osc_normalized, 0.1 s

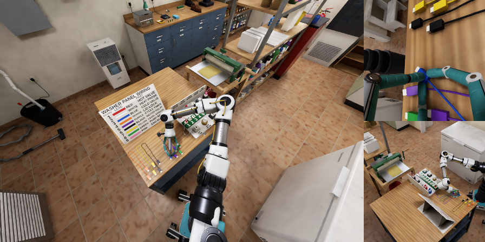R 351 -334 12, -25 66 -71, 26 -66 -71, 8, tips 0 -6 196, 12 4 198, -12 2 197. Base. Head -71 56. Camera 182 -78 900, 18 -53 -83, -95 -32 0

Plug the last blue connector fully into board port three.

[0.000, 0.000, 0.000, 0.000, 0.000, 0.000, 1.00, 0.000, 0.000, 0.000, 0.000, 0.000, 0.000, 0.000, 0.000, 0.000, 0.000, 0.000, 0.000, 0.000, 0.000]
